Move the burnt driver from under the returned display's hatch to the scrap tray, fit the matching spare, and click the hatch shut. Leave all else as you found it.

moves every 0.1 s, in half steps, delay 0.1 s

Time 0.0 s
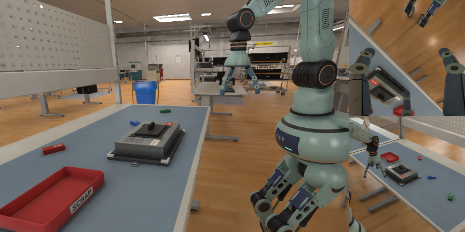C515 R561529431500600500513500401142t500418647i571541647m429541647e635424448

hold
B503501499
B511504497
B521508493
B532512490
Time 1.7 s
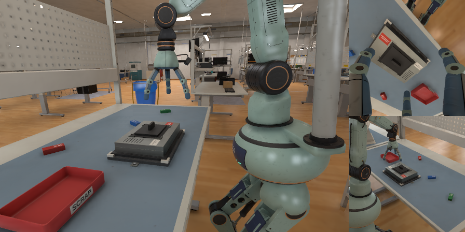C515 R489529413500600500497500400142t500418647i571541647m429541647e566424418

B514505495
hold
hold
hold
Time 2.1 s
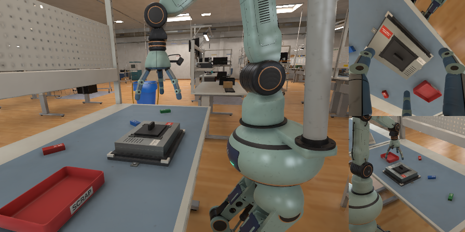C515 R487529413500600500496500400142t500418647i571541647m429541647e563424417

hold
hold
hold
hold
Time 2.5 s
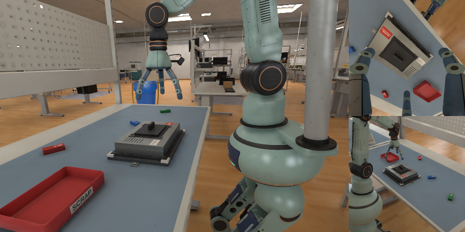C515 R487529413500600500496500400142t500418647i571541647m429541647e563424417

R493508504500518500500t500503500i497498500m503498500
R484518508500536500500t500512500i490494500m510494500
R477526509500556498500i490494500m510494500
R475530510500572500500t500510499i491495499m509495499
